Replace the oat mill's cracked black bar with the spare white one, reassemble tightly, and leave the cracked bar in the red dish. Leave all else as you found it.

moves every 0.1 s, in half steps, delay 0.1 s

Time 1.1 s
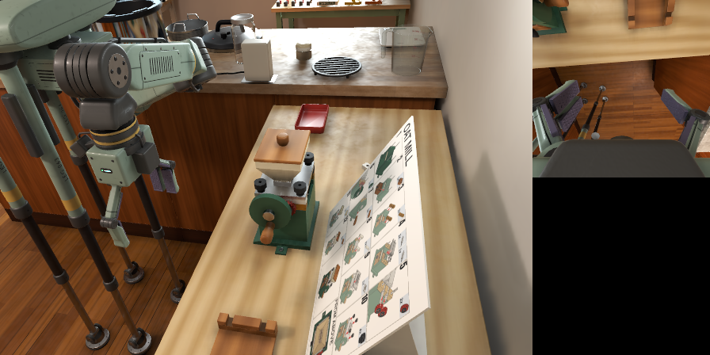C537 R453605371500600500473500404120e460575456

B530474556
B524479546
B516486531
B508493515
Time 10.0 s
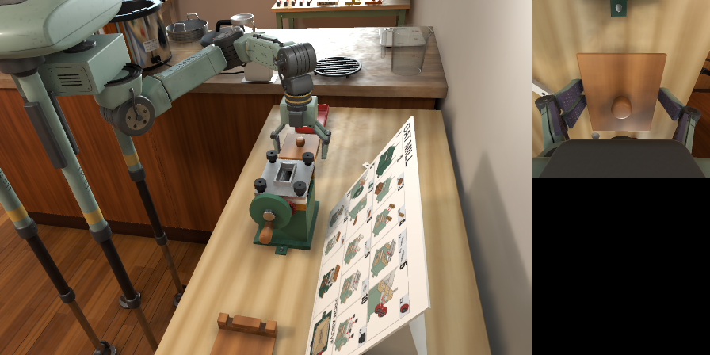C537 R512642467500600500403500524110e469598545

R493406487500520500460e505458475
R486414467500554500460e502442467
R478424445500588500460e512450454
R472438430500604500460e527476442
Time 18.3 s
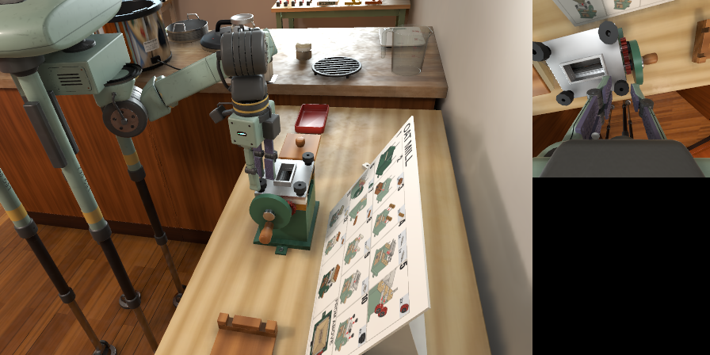C537 R488617408500600500446500416031e484585494

R500500500500618500500e499498502
R500500500500616500500e501502498
R500498500500618500500e497494501
R500500500500616500500e500502500
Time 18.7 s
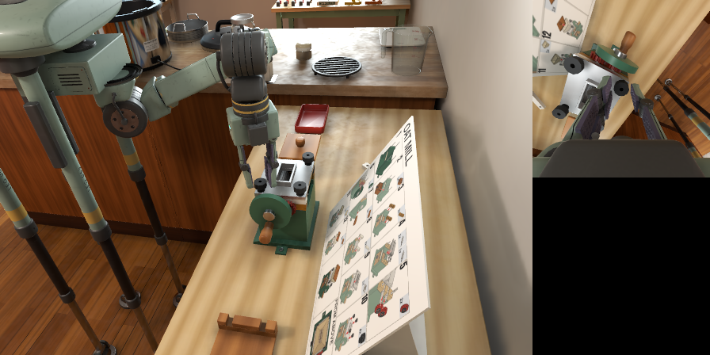C537 R488617408500600500400500497031e484585494

R500500500500616500500e500498500
R500500500500618500500e500500500
R500500500500618500500e497494505
R500502500500616500500e499498502
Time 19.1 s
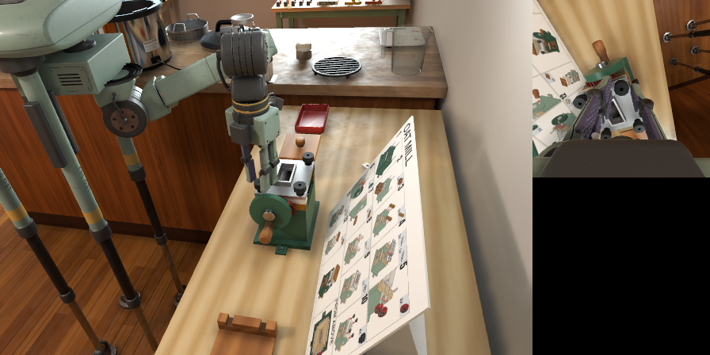C537 R488617408500600500434500575031e484585494

R500500500500616500500e502504496
R500500500500614500500e500500500
R500500500500614500500e502504501
R500500500500616500500e498496504
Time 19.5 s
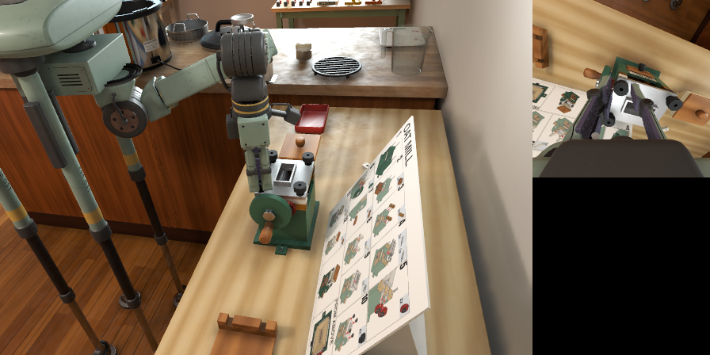C537 R488617408500600500503500600031e484585493

R500500500500618500500e500502500
R500500500500616500500e506516494
R500500500500610500484e503506499
R500500500500568500500e496490507
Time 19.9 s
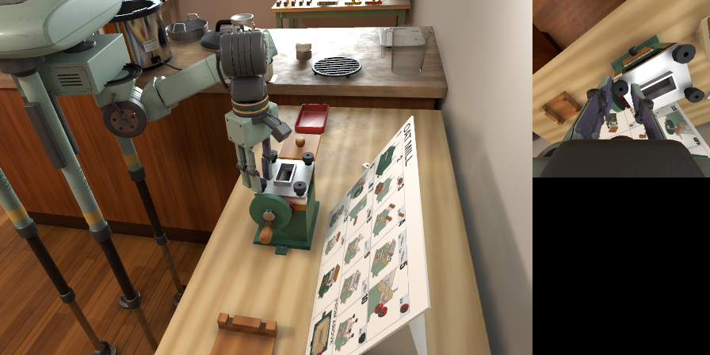C537 R488617408500600500578500562031e485586493

R500498500500526500500
hold
hold
hold
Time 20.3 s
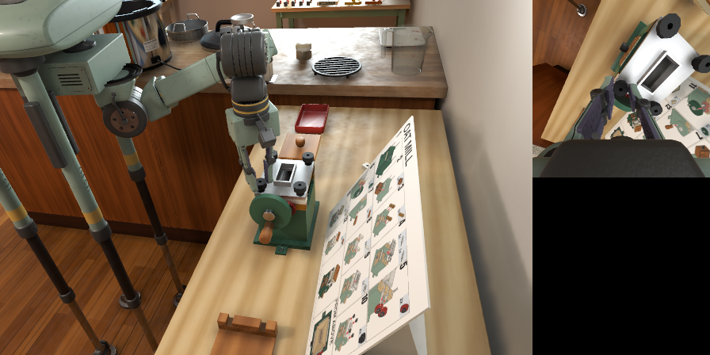C537 R488617408500600500594500535023e484585493

hold
hold
hold
hold
R498500499500452500500e493482505
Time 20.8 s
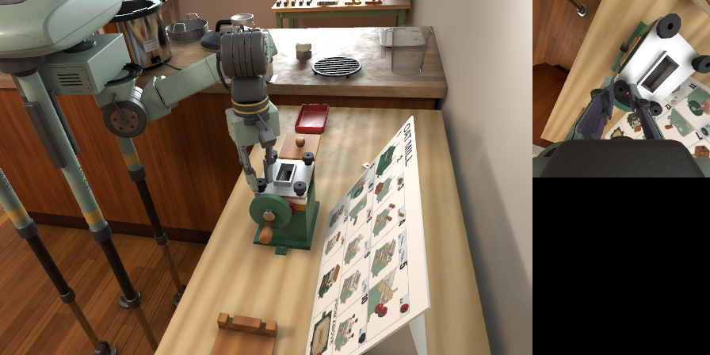C537 R488617408500600500594500535023e484585493

R498500499500402500500
R498500499498382499500e484464512
R500500500498382499500
R500500500500382500500e484466507
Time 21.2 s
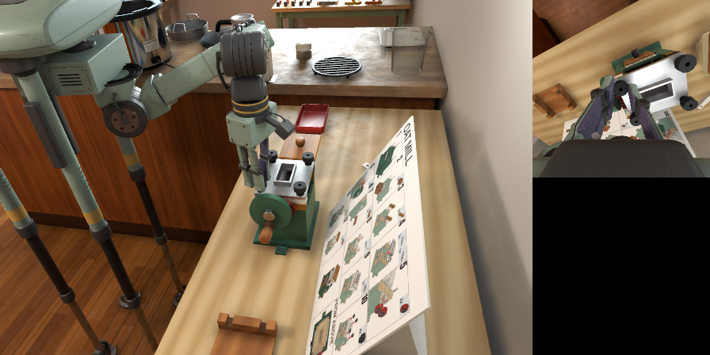C537 R488617408500600500541500591023e481578496

R501500498500384500500e492484502
R501500498500384500500e500500500
R501500498500382500500e501504498
R501500498500382500500e500500500
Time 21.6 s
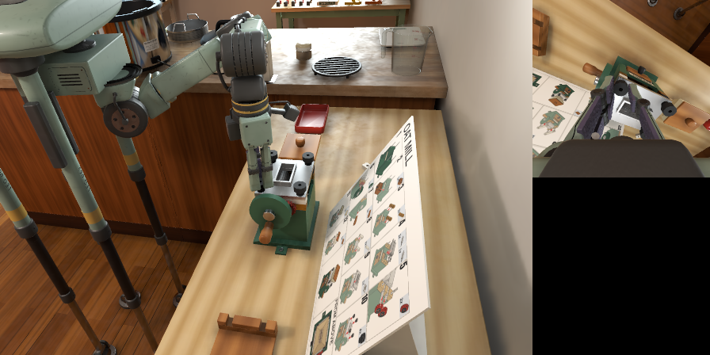C537 R488617408500600500467500594023e480577496

R501500498500384500500e500500500
R501500498500384500500e500498500
R501500498500382500500e500500500
R501500498500384500500e503506499
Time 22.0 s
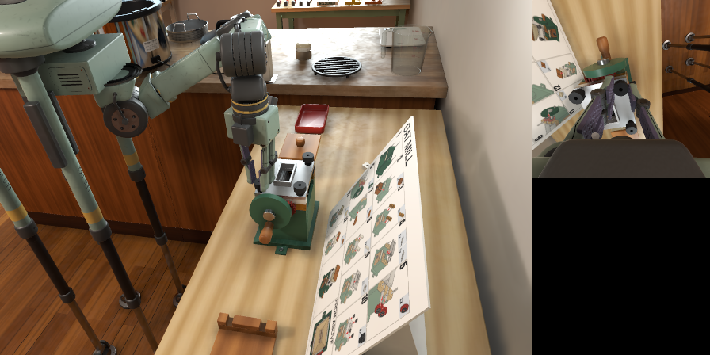C537 R488617408500600500403500525023e480576496

R503500499500384500500
R502498501500382500500e500502500
R502498501500384500500
R502498501500382500500e501502498
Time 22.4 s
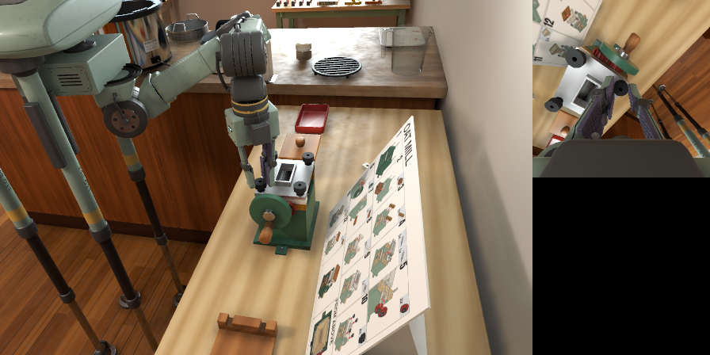C537 R488617408500600500418500442023e480576496

R502498501500384500500
R502498501500382500500e503504499
R500498500500382500500
R500498500500382500500e503504499
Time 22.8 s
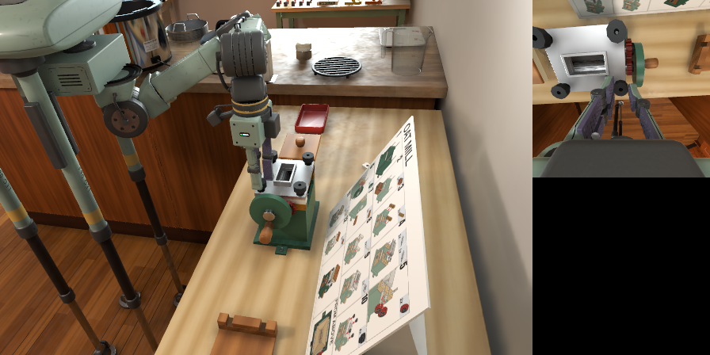C537 R488617408500600500491500400023e480576496

R500498500500382500500
R499498502500382500500e500500500
R499498502500382500500
R499498502500382500500
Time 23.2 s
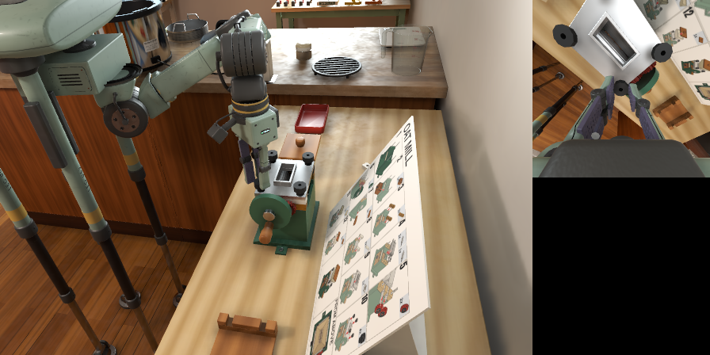C537 R488617408500600500570500429023e480575496

R499498502500392500510e497494501
R500498500500432500508
R500500500500474500500
hold
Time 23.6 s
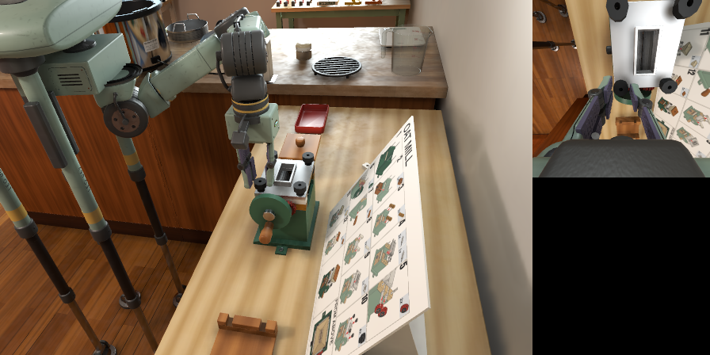C537 R488617408500600500597500474031e479574496

hold
R500500500
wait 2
R500500500500548500500
R500500500500596500500
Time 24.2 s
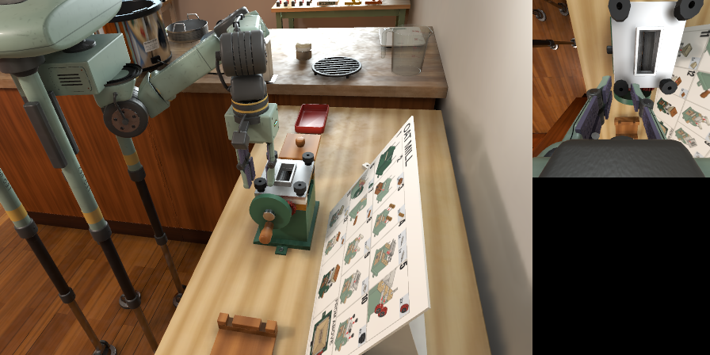C537 R488617408500600500592500461031e480576496

R500500500500614500500e519538490
R500500500500618500500
R498500499500618500500e514534492
R500502500500618500500e508522493
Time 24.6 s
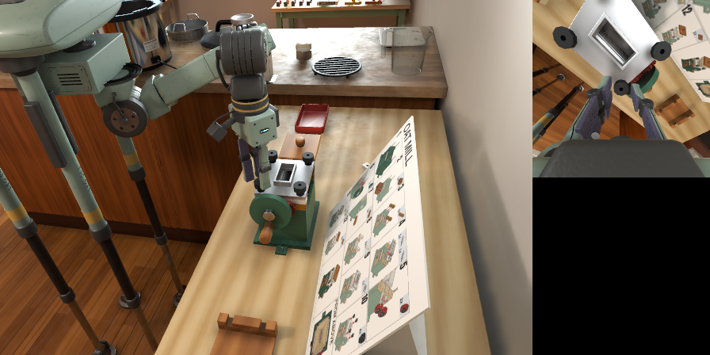C537 R488617408500600499530499405031e484584494

R500500500501618498500e502504496
R500500500501618498500e503506495
R500500500500618500500e498496499
R500500500502618501500e500502496
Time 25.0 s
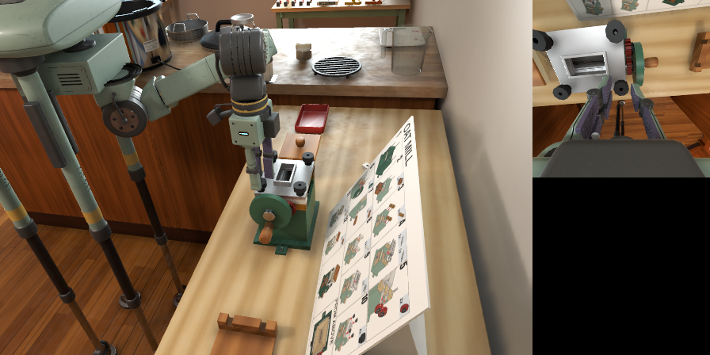C537 R488617408500600500456500410031e484585494

R500498500500616500500e498496499
R500500500500618500500e500500500
R500500500500616500500e500500500
R500502500500618500500e500500500
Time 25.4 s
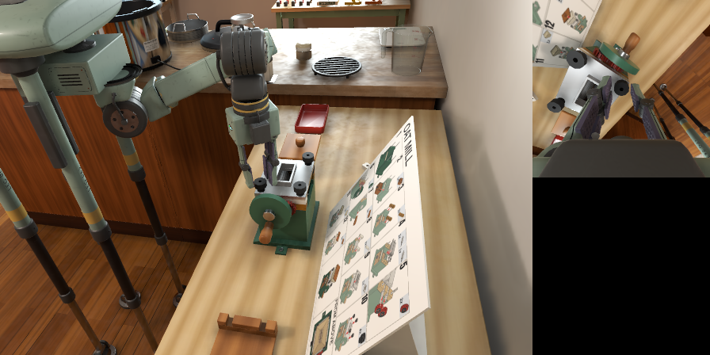C537 R488617408500600500403500476031e484585494

R500500500500614500500e502504496
R500500500500616500500e499496502
R500500500500616500500e501504498
R499500502500616500500e499498502
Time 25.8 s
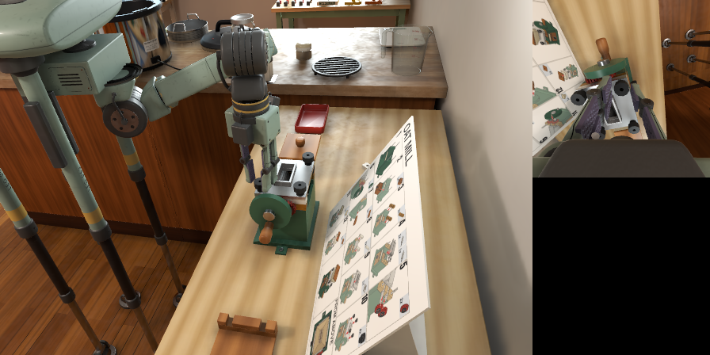C537 R488617408500600500426500567031e484585493

R500500500500616500500e500500500
R500500500500618500500e496490503
R500500500500618500500e500500500
R500500500498618499500e499498502
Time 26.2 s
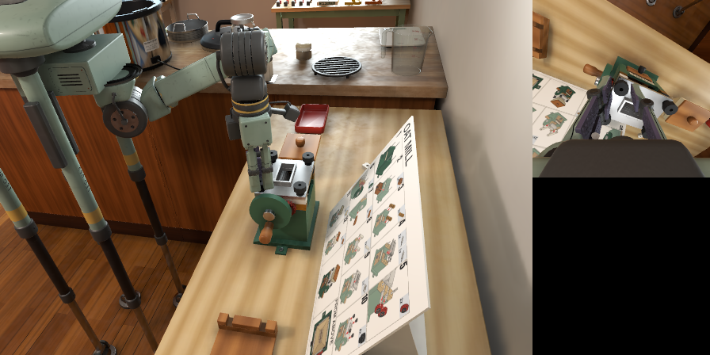C537 R488617408500600500504500600031e484585493

R500500500500616500500e500500500
R500500500500616500500e501504498
R500500500500616500500e500500500
R500500500500608500483e502504501
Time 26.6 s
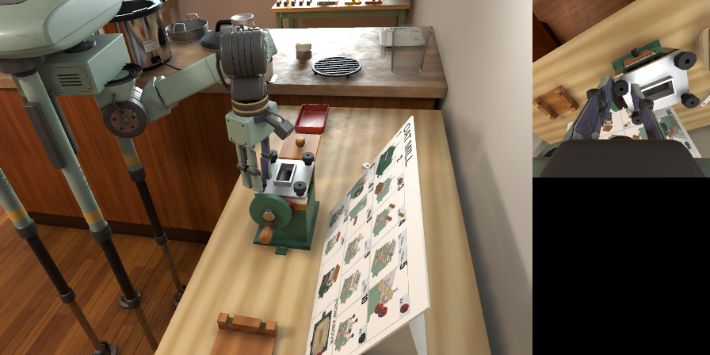C537 R488617408500600500578500562031e484585494

R500500500500568500500
R500500500500524500500
R500500500500504500500
hold
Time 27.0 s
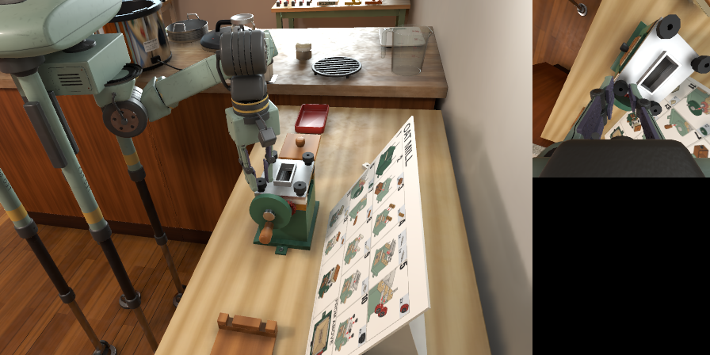C537 R488617408500600500593500536023e484586493

hold
hold
hold
hold
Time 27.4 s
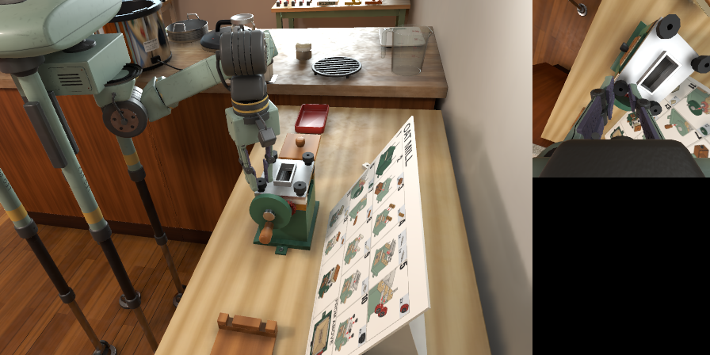C537 R488617408500600500593500536023e484586493

hold
R498500499500452500500
R498500499500404500500e488472509
R498500499500386500500
R501500498500384500500e484464509
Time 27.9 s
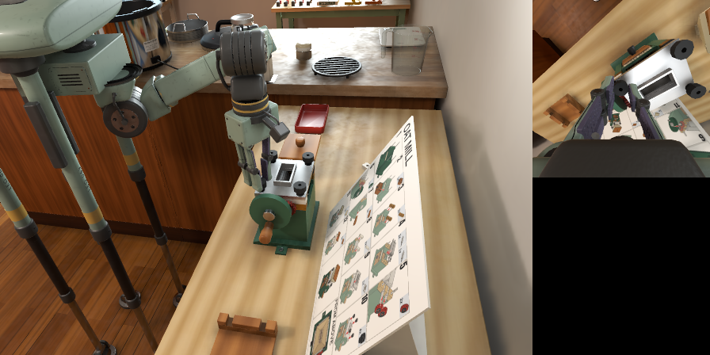C537 R488617408500600500560500580023e483582494

R501500498500382500500e481458510
R501500498500384500500e490476506
R501500498500382500500
R501500498500382500500e499498497
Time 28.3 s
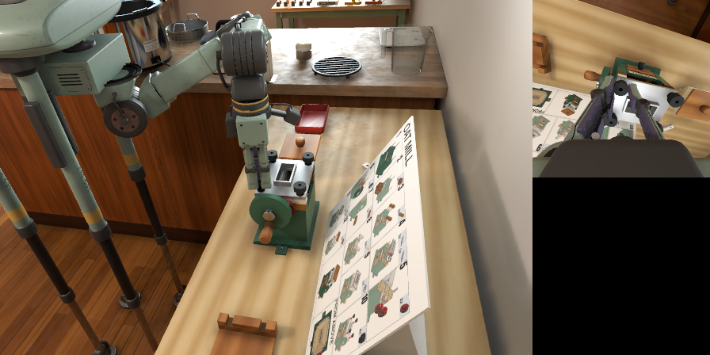C537 R488617408499600500478500598023e480576496

R501500498501382498500e500502500
R501500498501382498500e504508497
R501500498500382500500
R503500499500384500500e500502500
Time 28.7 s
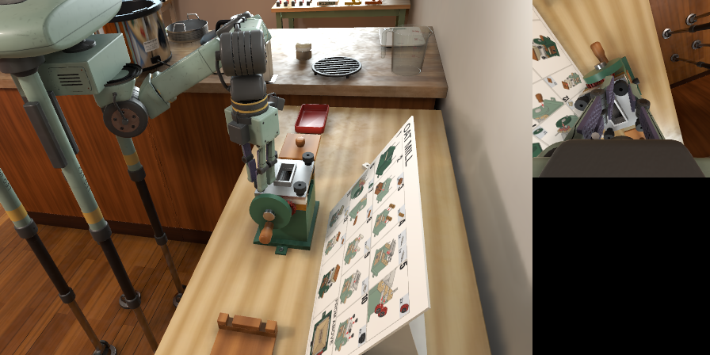C537 R488617408500600500416500555023e480576496

R503500499500384500500
R502500501500384500500e502502501
R502500501500382500500
R502500501500386500500e503504499
